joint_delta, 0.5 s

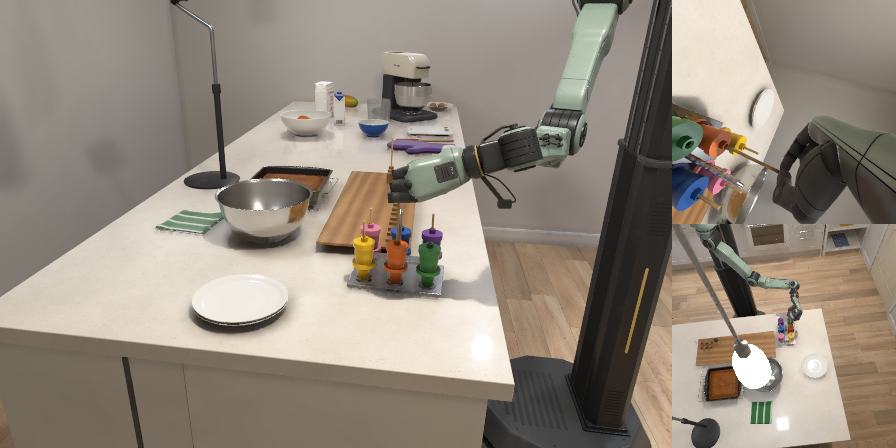R joints -66 34 68 -65 -77 -6, 553 490 225, 64 -66 -40, 70 72 -7, 0, tips 22 46 129, 25 63 131, 8 54 75, -14 51 67. Torso joints 823. Base. Camera 496 1556 588, 16 -91 -38, -98 -17 0

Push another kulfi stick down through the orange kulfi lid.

R500496450488522550501t503518489i504484488m500500500r500500500 B500500500
